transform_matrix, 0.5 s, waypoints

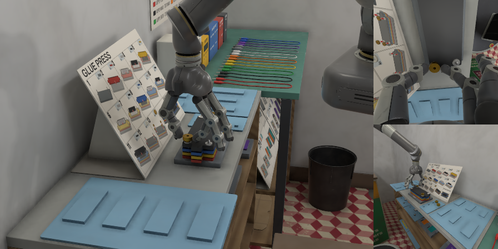R 466 208 83, 0 0 -100, -99 -14 0, 26, tips 0 -28 175, 30 95 176, 0 22 178, -30 95 176. Base. Camera -162 1225 616, 49 -78 -39, -85 -52 -1
matrix: 0.136 -0.991 0.004 0.466 -0.991 -0.136 -0.003 0.208 0.004 -0.003 -1.000 0.083; gripper: 0.026; thumb: 0.000 -0.028 0.175; index: 0.030 0.095 0.176; middle: 0.000 0.022 0.178; ring: -0.030 0.095 0.176
base: 0.000 0.000 0.000

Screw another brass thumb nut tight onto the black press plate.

matrix: 0.941 -0.338 -0.002 0.466 -0.338 -0.941 -0.004 0.207 -0.001 0.005 -1.000 0.094; gripper: 0.029; thumb: 0.000 -0.027 0.175; index: 0.030 0.123 0.159; middle: 0.000 0.025 0.178; ring: -0.030 0.123 0.159
